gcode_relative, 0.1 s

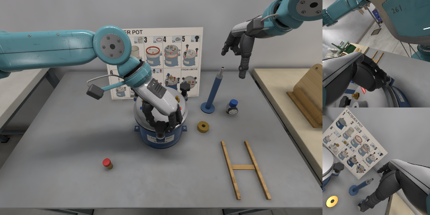R 558 -211 1034, 1 0 -100, 99 16 1, 70, tips 15 -12 123, 15 104 124, 6 43 77. L 398 -1 945, 0 -1 -100, 38 92 -1, 26, tips 20 -25 124, 22 -67 126, 4 -63 124. Base. Head 0 50. Camera 177 0 1280, 64 0 -77, 0 -100 0

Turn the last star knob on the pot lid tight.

T1 G91 G1 X0.0 Y0.0 Z0.0 A0.0 B0.0 C0.0 S68.4
T1 M100 (thumb) 0.1 2.7 0.9
T1 M100 (index) -0.2 -3.7 1.6
T2 G91 G1 X0.0 Y0.0 Z0.0 A0.0 B0.0 C0.0 S10.4
T2 M100 (thumb) 5.8 9.1 7.0
T2 M100 (index) 0.3 -6.0 4.1
T2 M100 (middle) -0.1 -2.4 1.5
